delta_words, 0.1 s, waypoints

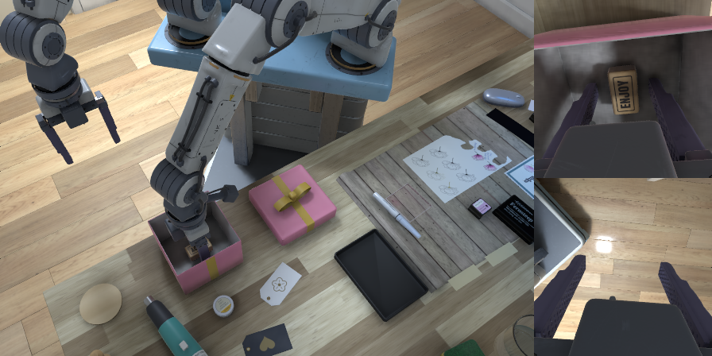R -327 650 512, 0 100 0, -85 0 -53, 80. L -140 821 386, 0 100 0, -52 0 85, 55. Camera 844, 0 83 56, 100 0 0

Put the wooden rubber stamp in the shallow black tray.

R right 0 cw 1 L up 1 tipaway 0 close 39
